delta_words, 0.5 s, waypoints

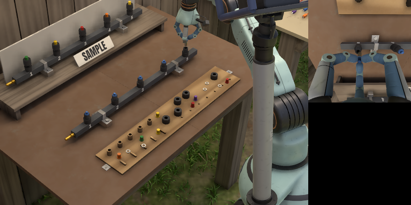R 151 1179 1767, 0 100 -1, -95 0 -32, 10, tips 0 -13 132, 11 7 132, -11 7 132. Base. Camera 2109, 1 65 76, 100 -2 0

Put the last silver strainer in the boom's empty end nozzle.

R right 2 down 4 away 5 tipaway 0 close 10t500503498i497497498m503498498 B500500500
